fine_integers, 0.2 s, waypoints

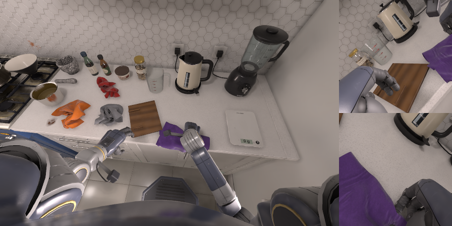R 385 -58 440, -1 0 -100, 99 -13 -1, 6, tips 18 27 108, 20 52 110, 6 45 63, -10 42 56, -22 42 51. L 276 216 545, 24 -7 -97, -92 30 -25, 60, tips 15 -9 124, 24 -84 125, 6 -84 125, -10 -40 66, -21 -39 59. Base. Head 6 57. Camera 100 8 1095, 54 5 -84, 10 -100 0
38487,-5803,44016,-23625,-20632,51,633,1827,2729,10775,1954,5230,10987,624,4495,6315,-1031,4206,5627,-2193,4175,5080,27607,21577,54525,-17512,23994,-3056,6021,1508,-875,12449,2364,-8382,12518,636,-8412,12519,-1018,-4029,6608,-2120,-3926,5926,0,0,0,981,9994

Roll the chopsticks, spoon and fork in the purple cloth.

38648,-5833,44189,-23627,-20629,46,0,1805,3160,10430,2126,4216,10336,625,4504,6317,-1051,4226,5616,-2153,4176,5063,27594,21567,54527,-17512,23994,-3058,6007,1497,-909,12448,2359,-8321,12518,634,-8405,12522,-1044,-4040,6603,-2110,-3964,5921,-4,2,-2,984,9994
